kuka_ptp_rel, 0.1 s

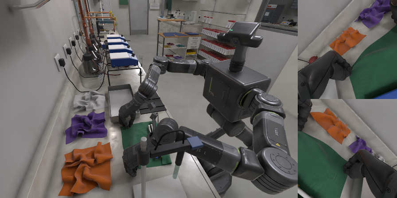R joints 105 8 -93 72 -117 71 -115, 630 41 19, 2 0 -100, 100 9 2, 0, tips 14 40 125, 21 51 126, 4 53 126, -13 53 122, -28 54 109. L joints 96 47 -81 86 67 -66 37, 638 253 15, 2 -1 -100, -100 8 -2, 0, tips 15 -37 125, 21 -50 126, 4 -48 126, -13 -48 122, -28 -49 109. Torso joints 207. Base. Camera 675 561 547, -23 -79 -57, -96 26 2

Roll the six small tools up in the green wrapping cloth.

R: PTP_REL {A1 -0.08, A2 -0.06, A3 -0.02, A4 -0.22, A5 -0.02, A6 -0.11, A7 -0.12}
R: GRIP(0.8)
R: SET_thumb({thumb_x -0.1, thumb_y 3.9, thumb_z 0.5})
R: SET_index({index_x -0.2, index_y -2.1, index_z 0.2})
R: SET_middle({middle_x 0.0, middle_y -4.2, middle_z -0.5})
R: SET_ring({ring_x 0.0, ring_y -2.9, ring_z 0.3})
R: SET_little({little_x 0.0, little_y -1.7, little_z -0.2})
